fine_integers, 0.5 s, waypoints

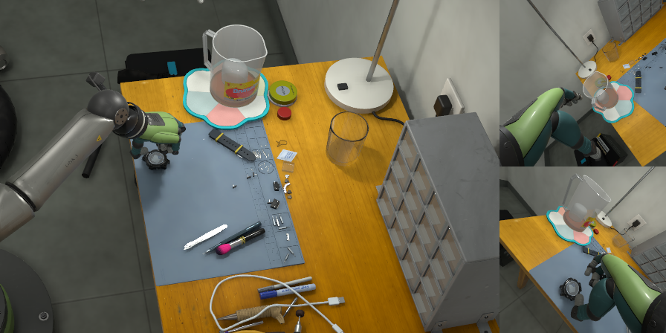R 549 35 787, 0 0 -100, 89 46 0, 25, tips 17 19 107, 16 75 108, 6 43 74, -10 40 65, -22 40 58. L 575 279 980, 0 0 -100, -100 -3 0, 96, tips 15 12 123, 21 -106 124, 4 -106 125, -13 -107 122, -28 -104 102. Camera 565 -1006 2131, 10 59 -80, 99 -5 9
54900,3501,78708,16277,26830,47,2492,1673,1919,10674,1626,7500,10751,601,4321,7366,-978,4025,6532,-2204,4027,5806,57496,27950,98031,22564,-21848,-5,9600,1499,1194,12310,2112,-10563,12425,397,-10616,12531,-1257,-10692,12153,-2815,-10436,10223

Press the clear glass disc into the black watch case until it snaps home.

54851,3528,78777,16277,26849,26,4508,1766,463,12122,1920,9380,12391,501,5516,10590,-979,4032,6590,-2105,3929,5926,57491,27948,98020,22561,-21852,-13,9600,1498,1194,12310,2112,-10562,12425,397,-10616,12531,-1258,-10692,12153,-2816,-10436,10223
